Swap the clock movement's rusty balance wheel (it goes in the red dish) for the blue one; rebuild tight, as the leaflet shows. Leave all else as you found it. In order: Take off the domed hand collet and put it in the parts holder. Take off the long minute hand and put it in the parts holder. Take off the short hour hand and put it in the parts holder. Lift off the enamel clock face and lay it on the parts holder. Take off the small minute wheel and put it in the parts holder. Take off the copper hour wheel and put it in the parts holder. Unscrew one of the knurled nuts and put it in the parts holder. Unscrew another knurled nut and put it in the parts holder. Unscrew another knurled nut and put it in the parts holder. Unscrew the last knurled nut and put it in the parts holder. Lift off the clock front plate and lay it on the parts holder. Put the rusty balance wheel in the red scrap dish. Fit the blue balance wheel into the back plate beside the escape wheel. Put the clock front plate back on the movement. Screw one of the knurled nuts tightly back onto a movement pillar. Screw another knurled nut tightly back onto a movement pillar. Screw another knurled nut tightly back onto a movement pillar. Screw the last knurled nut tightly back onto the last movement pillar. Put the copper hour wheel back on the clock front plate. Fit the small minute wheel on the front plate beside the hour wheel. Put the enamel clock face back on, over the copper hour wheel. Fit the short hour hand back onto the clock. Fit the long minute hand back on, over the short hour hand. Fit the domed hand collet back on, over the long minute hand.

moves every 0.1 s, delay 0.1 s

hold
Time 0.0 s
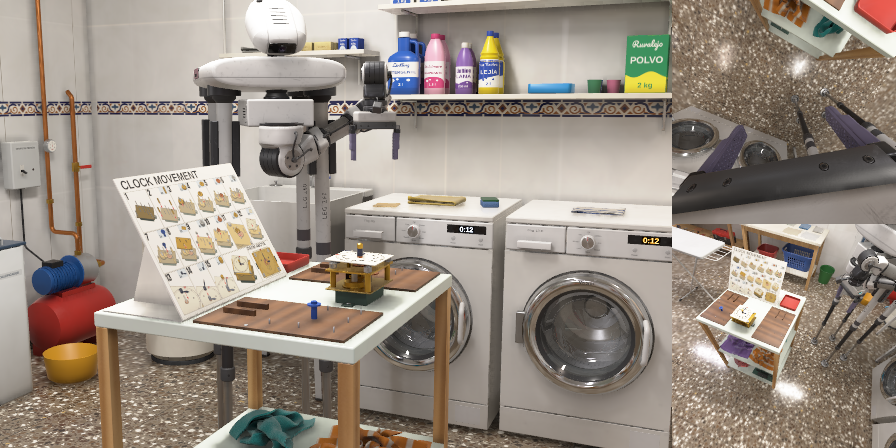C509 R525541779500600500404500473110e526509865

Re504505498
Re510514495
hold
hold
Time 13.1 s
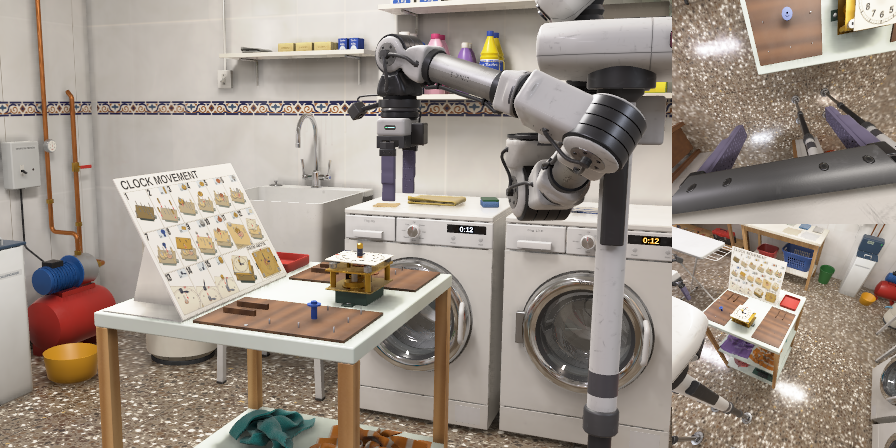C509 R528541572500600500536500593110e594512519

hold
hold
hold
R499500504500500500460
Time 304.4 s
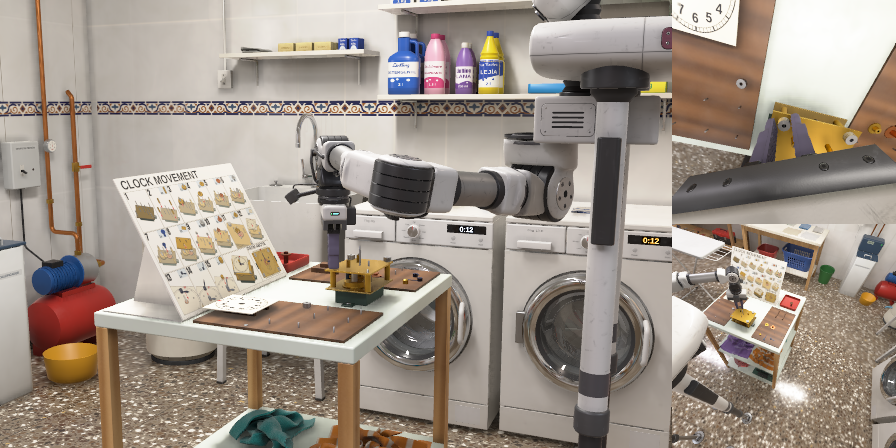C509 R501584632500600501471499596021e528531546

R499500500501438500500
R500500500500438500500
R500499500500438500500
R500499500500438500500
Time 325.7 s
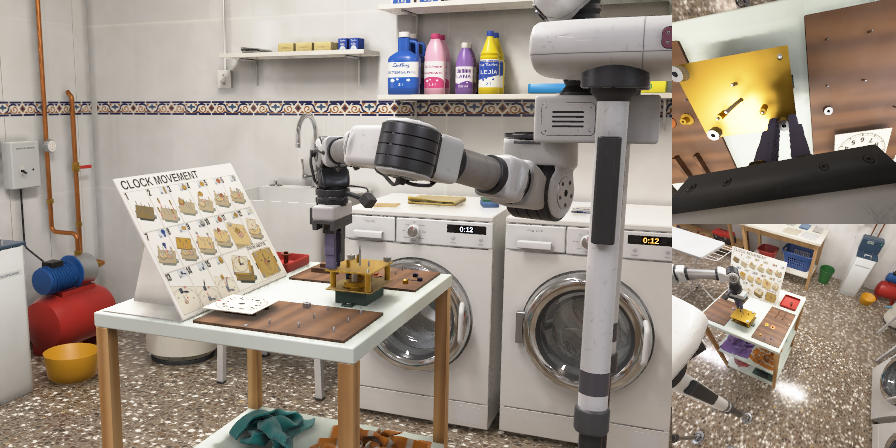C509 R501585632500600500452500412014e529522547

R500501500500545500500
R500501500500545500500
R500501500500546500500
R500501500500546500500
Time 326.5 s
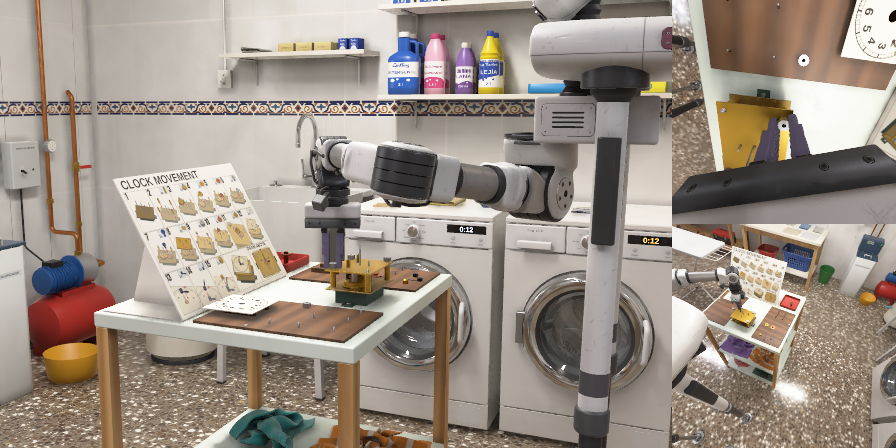C509 R500584632500600501402500522014e528529546

R501501500500546500500
R501501500500546500500
R501501500500544500500e498511501
R501501500500534500500
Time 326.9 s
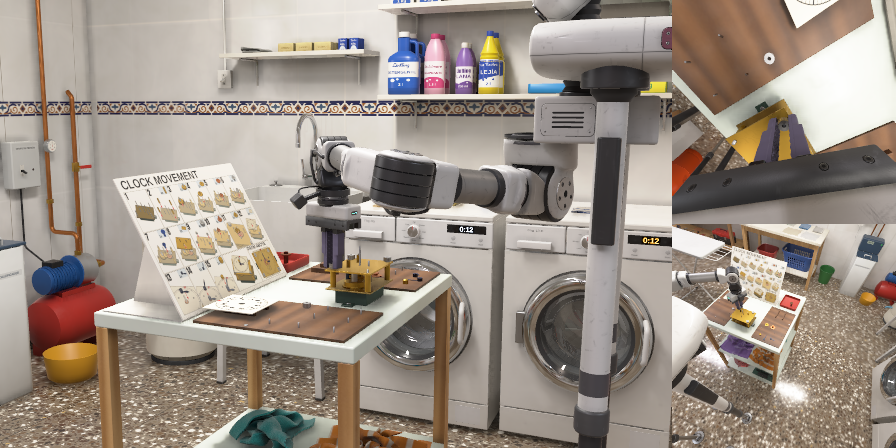C509 R500584632499600501435499576014e528533546

R500500500500493500500
hold
hold
hold
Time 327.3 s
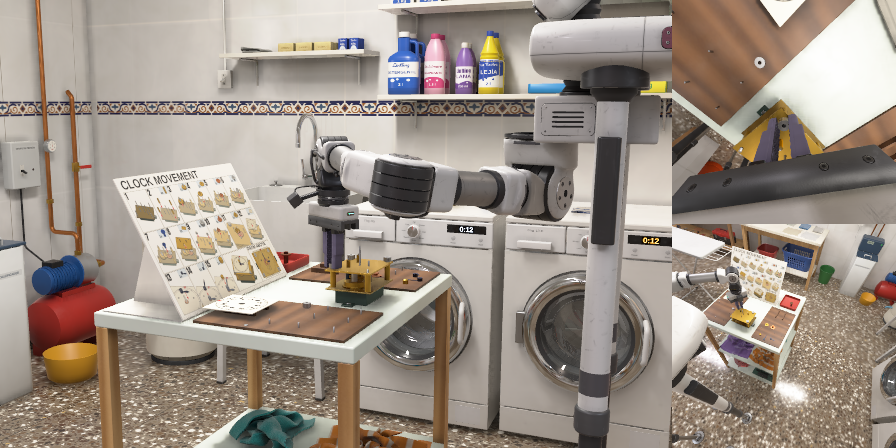C509 R500584632499600501436499577014e528533546

hold
R500500500500515500500
R500500500500530499500
R500500500500539499500
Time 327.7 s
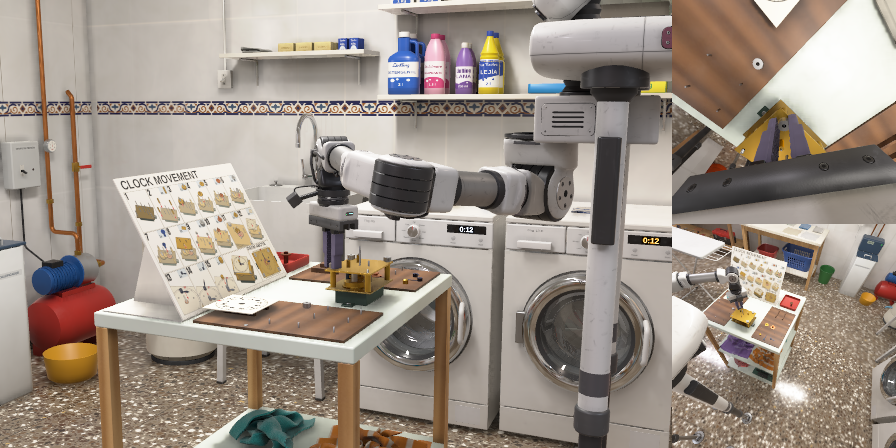C509 R500584632500600501452499588014e527534546

R501500500500537500500
R501500500500524500500
R500500500499510500500
R500500500
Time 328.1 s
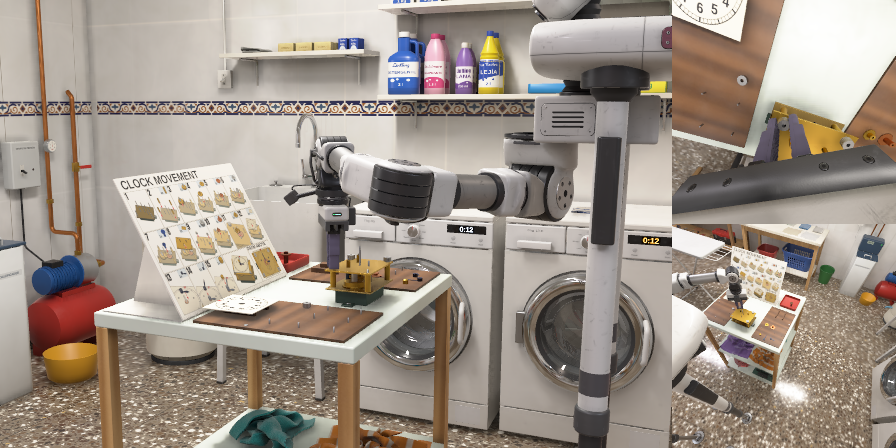C509 R500584632500600500486500599015e527535546

hold
R500500500500500500510
hold
hold
hold
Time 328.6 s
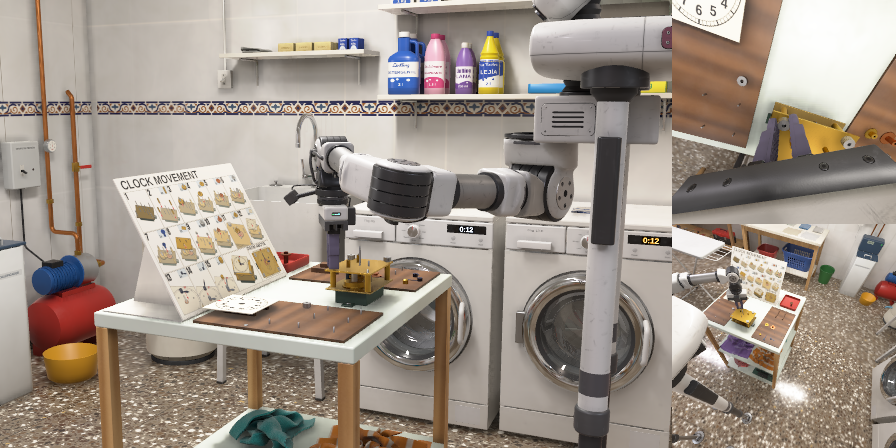C509 R500584632500600500486500599025e527535546

hold
hold
R500495500500492500500
R500490500500482500500
R500486500500471500500
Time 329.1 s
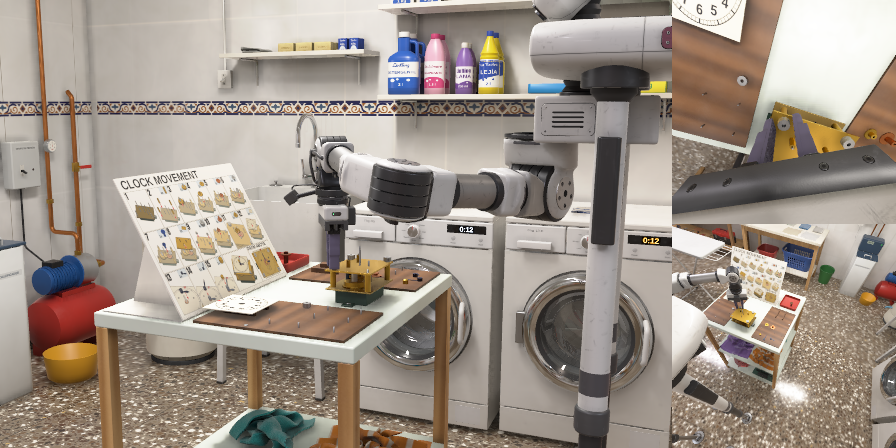C509 R501583632500600500479500598025e527533546

R500486500500462500500
R499490499500457500500
R498496497500455500500
R492500490500455500500
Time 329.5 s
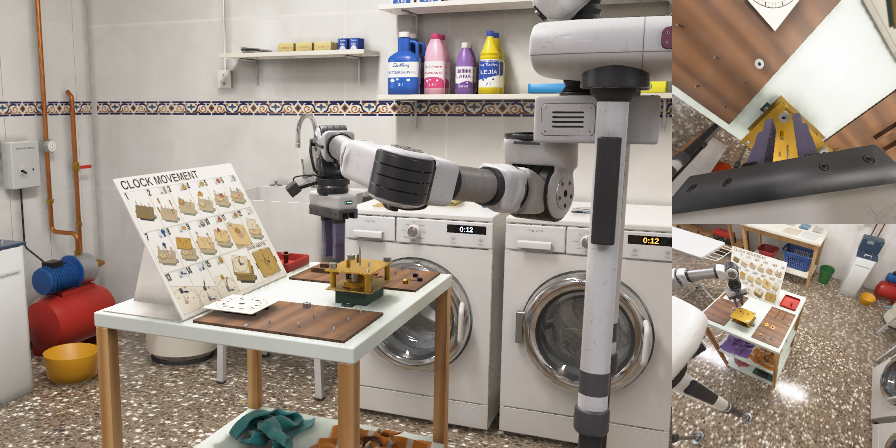C509 R500579632500600500432500573025e528528546

R485501482500456500500
R476506471500456500500
R472514466500456501500
R476527470500456501500
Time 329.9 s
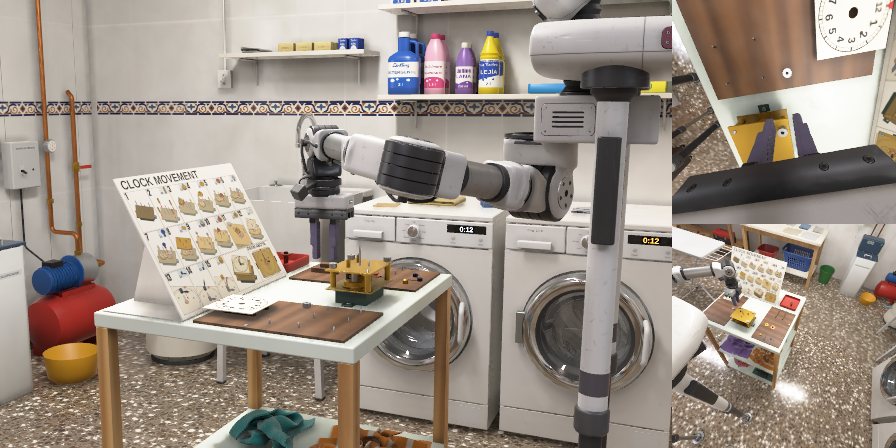C509 R493580623500600501402500518025e533526541

R485537480500456500500
R492535490500456500500
R497526496500457501500
R500515499500466501500
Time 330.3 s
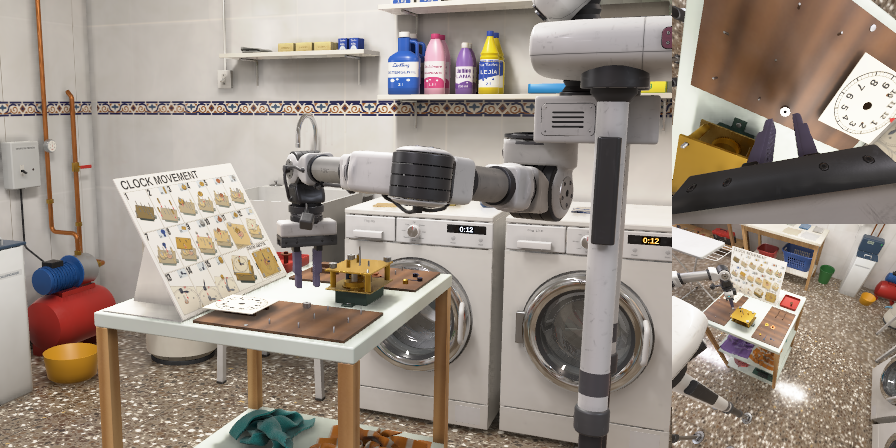C509 R488593616500600501410501457025e535530539

R500508500500476500500
R500503501500487500500
hold
hold
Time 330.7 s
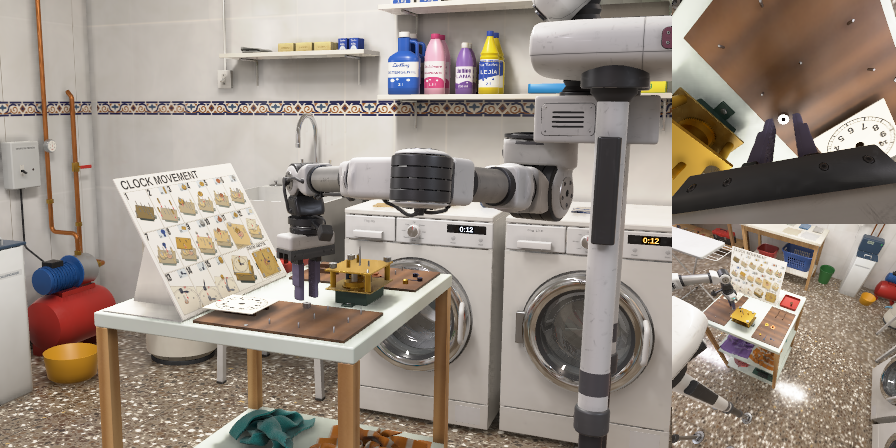C509 R488597616500600501427500432025e534530539

hold
hold
R500505500
R500510500
R500512500500499500500
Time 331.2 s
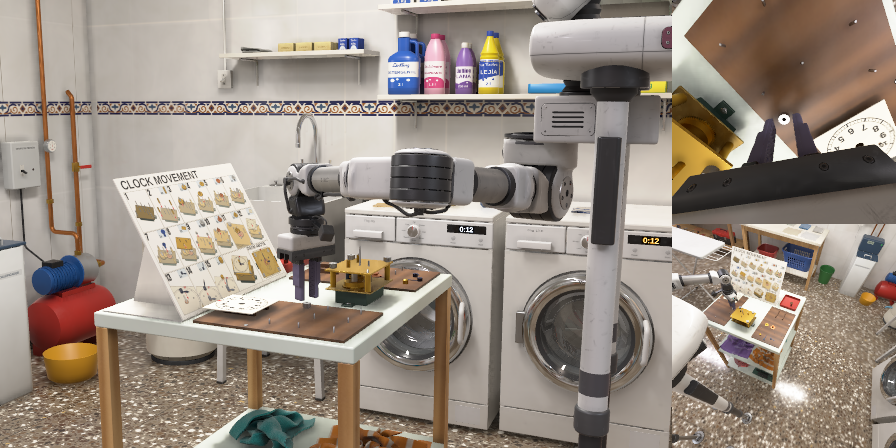C509 R488598616500600501426500432025e534531539

R500509500
R500505500500500500500
hold
hold
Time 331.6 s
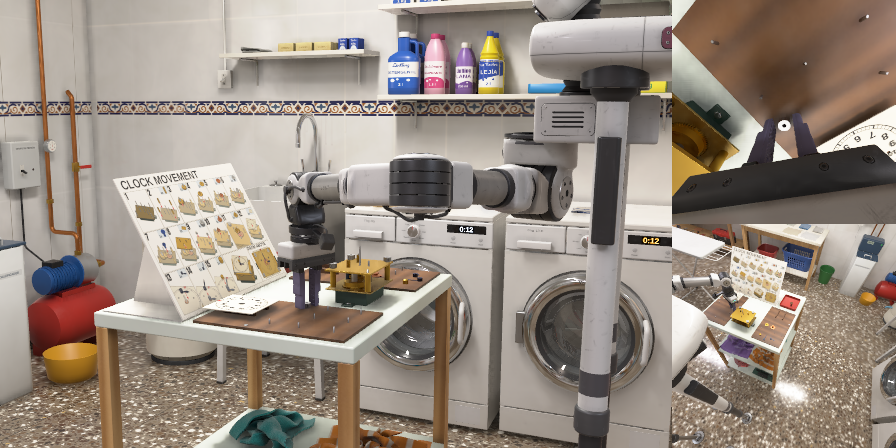C509 R488601616500600501427500432025e534532539

R500500500500500500475
hold
hold
hold
hold
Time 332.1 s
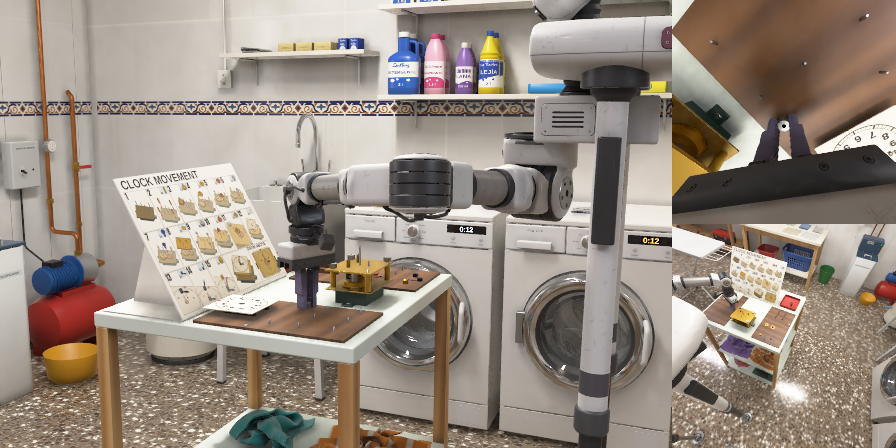C509 R488601616500600501427500432014e534532539

hold
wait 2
R500498500500492500500
R500495500500483500500
R501490500500471500500
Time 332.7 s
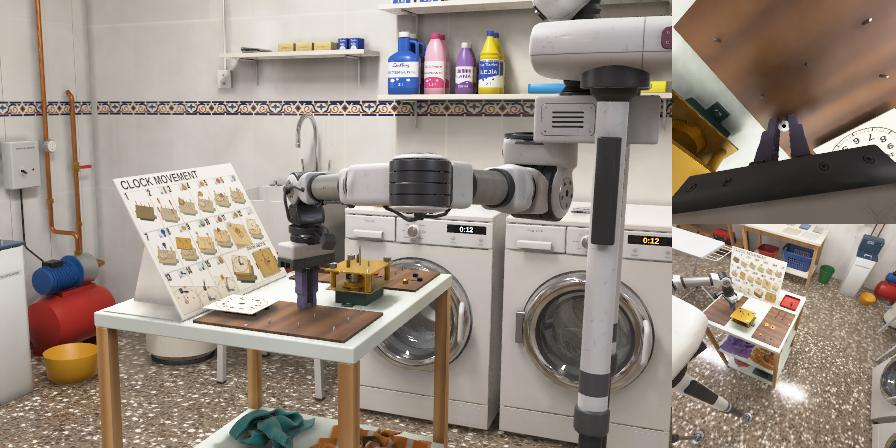C509 R488600616500600501435500424014e534531539

R504485501500462500500e503493498
R511477502500457500500e506486497
R519470504500456500500
R529466506500456500500
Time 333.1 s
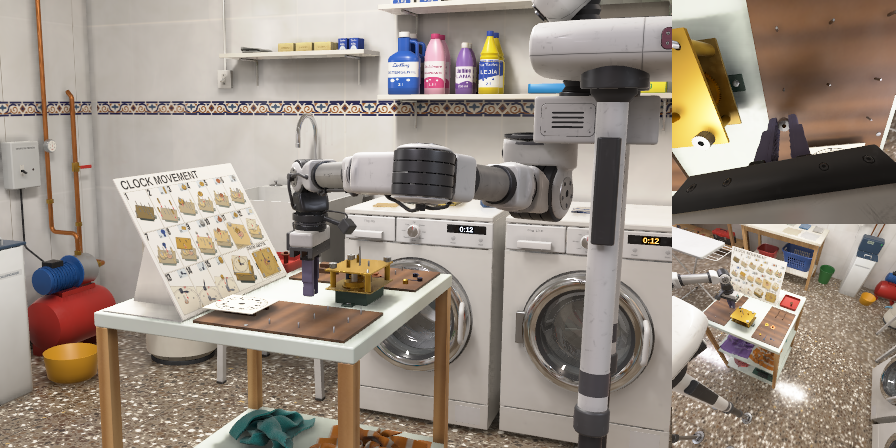C509 R492591617500600501486501401014e536525538

R537468508500456499500
R541476508500456499500
R541484508500456499500
R538493508500456499500e508492496
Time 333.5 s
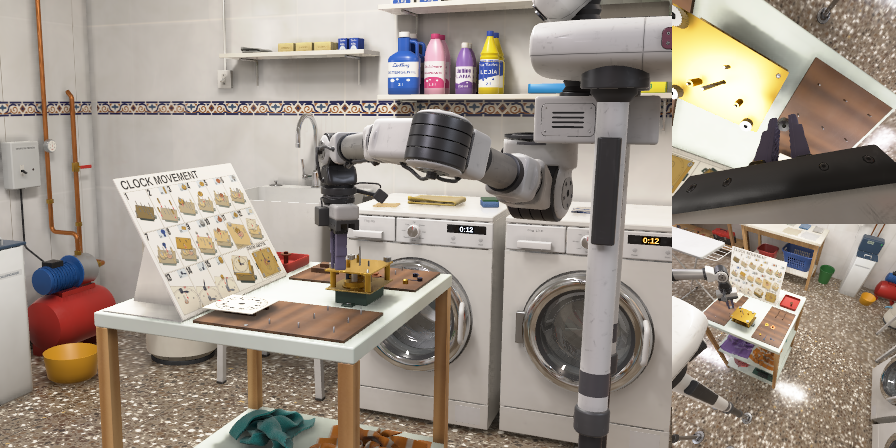C509 R508581620500600500547500412014e542514537

R532498507500456499500e504500496
R522501504500456500500e504496499
R513501503500457500500
R506502502500465500500
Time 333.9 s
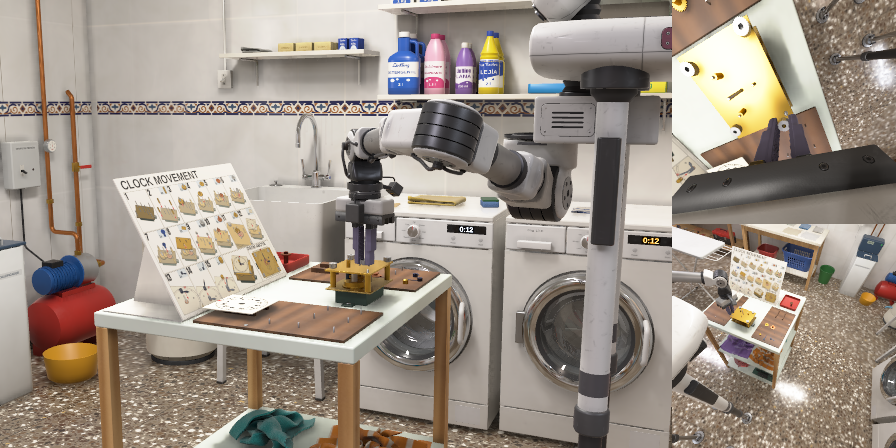C509 R518581622500600500589500455014e544511537

R502502501500475500500
R500502500500487500500
hold
hold
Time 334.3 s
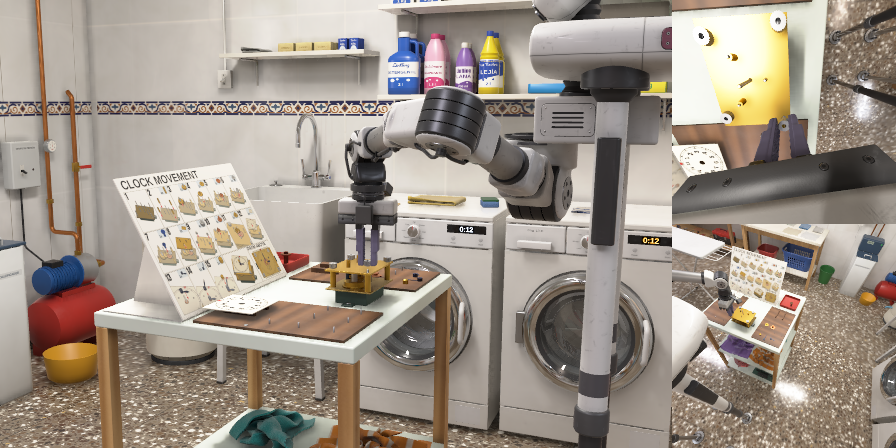C509 R518582622500600500597500477014e545508538

hold
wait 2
R500502500
R500504500
R500506500
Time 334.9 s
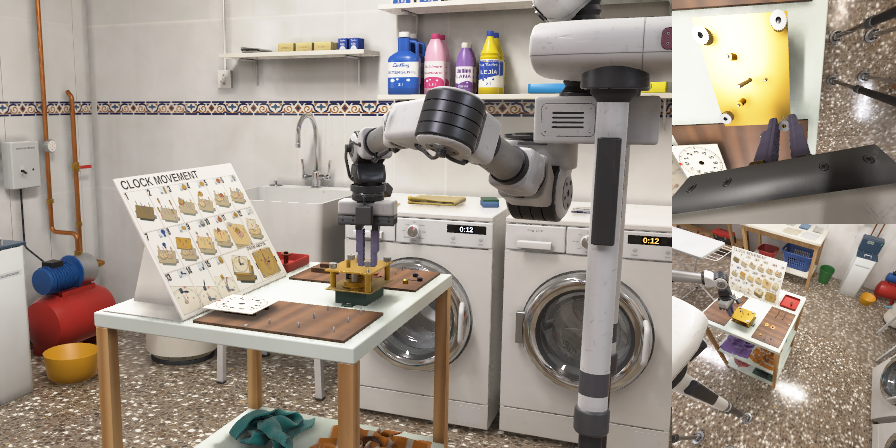C509 R518582622500600500597500477014e545508538

R500506500
R500504500
R500502500
hold
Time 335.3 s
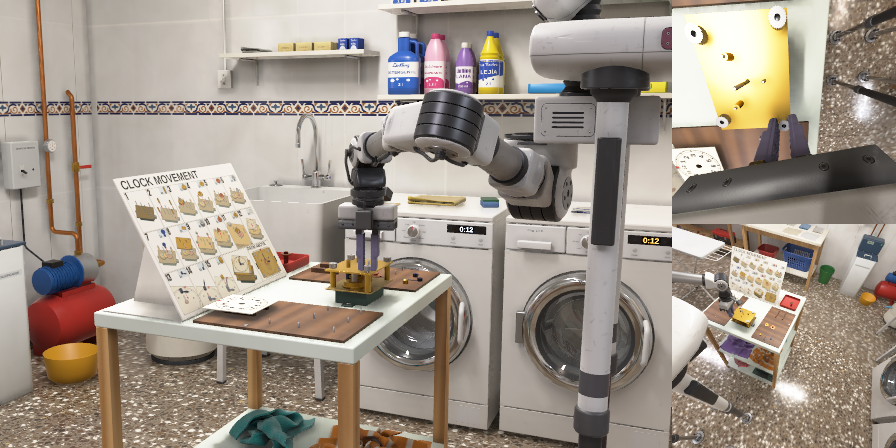C509 R518584622500600500597500477014e545509538

hold
R500501500500523500500
R500501500500547500500
R500501500500559500500e494524494
R500501500500561500500
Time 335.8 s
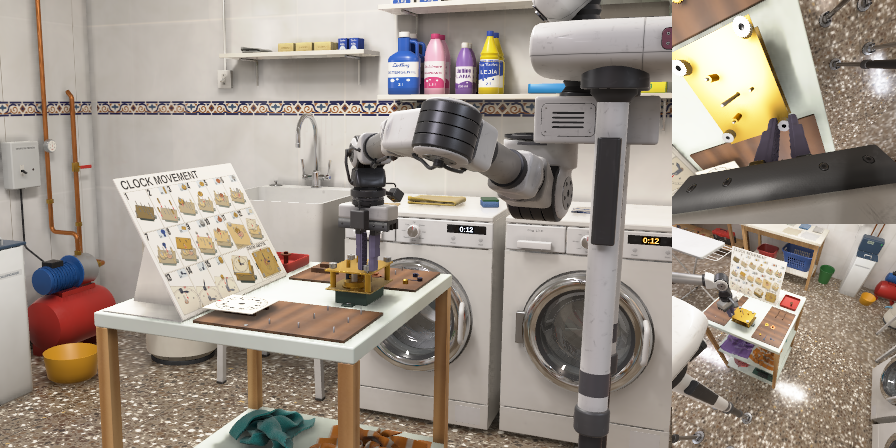C509 R518584622500600500573500432014e543514536

R500501500500561500500
R500501500500561500500
R500501500500561500500
R500501500500561500500
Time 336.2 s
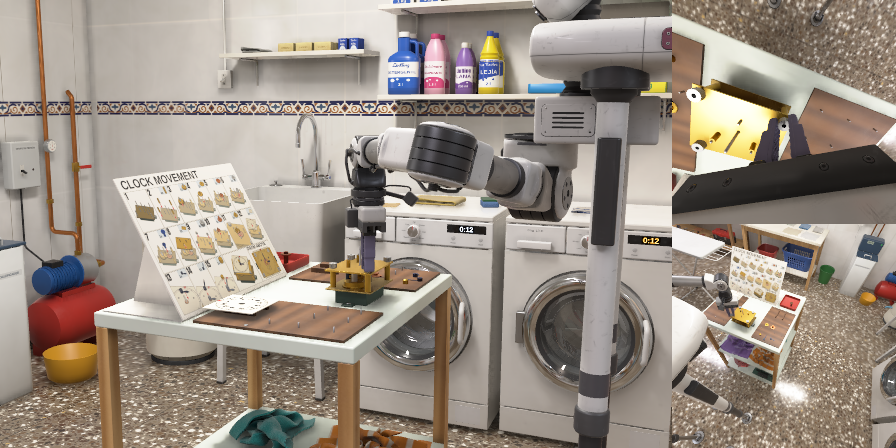C509 R518584622500600500496500400014e541522535

R500501500500561500500e495522499
R500501500500561500500
R500501500500561500500
R500501500500560500500
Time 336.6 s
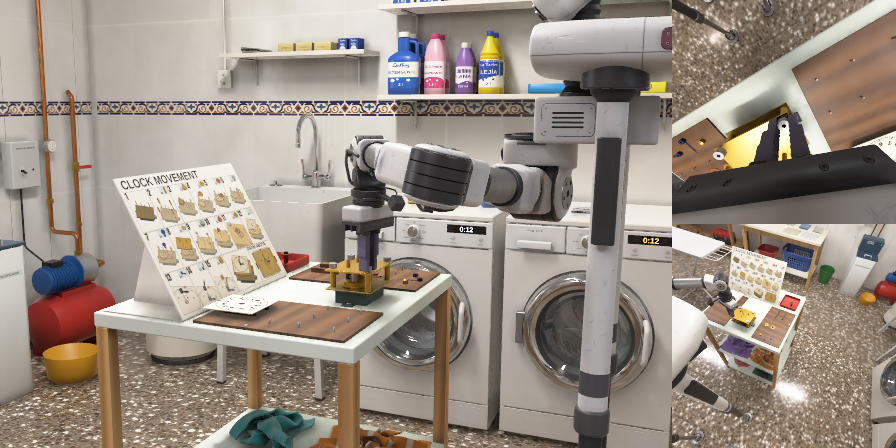C509 R518584622499600501422500438014e540530534

R500501500500560500500
R501501500500561500500
R501501500500561500500
R501501500500561500500e496518503
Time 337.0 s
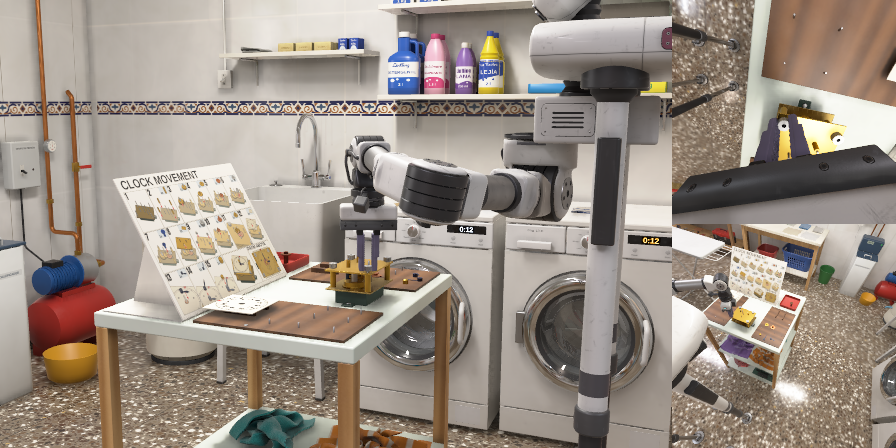C509 R518584622499600501402499517014e539536534

R500501500500561500500e498510501
R500501500500561500500e501495500
R501501500500561500500
R501501500500560500500
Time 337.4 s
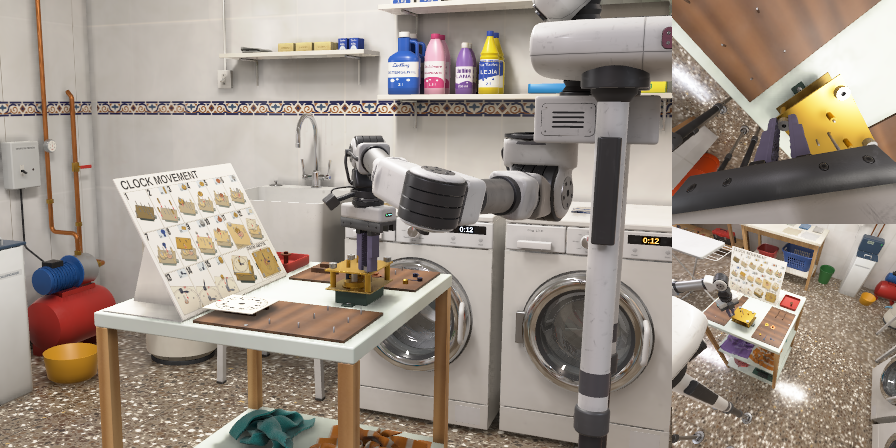C509 R518584622500600501449499586014e538537535

R501501500500560500500e499503501
R501501500500561500500e501493500
R501501500500561500500
R501501500500560500500
